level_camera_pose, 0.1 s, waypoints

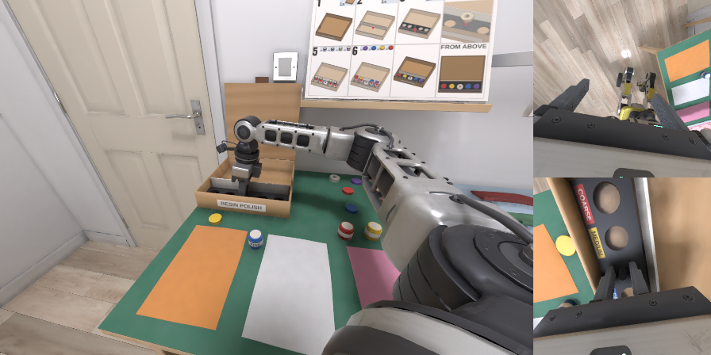R -73 328 466, -13 99 3, 19 0 98, 26. L -367 -10 -32, 0 100 0, 74 0 67, 110. Base. Head -42 30. Camera 369, 0 50 87, 100 0 0
R482582366487599503519500598026 L408498242500600500574500567110 B500500500 E500500

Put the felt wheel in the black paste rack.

R482577366486599502519500598026 E502499
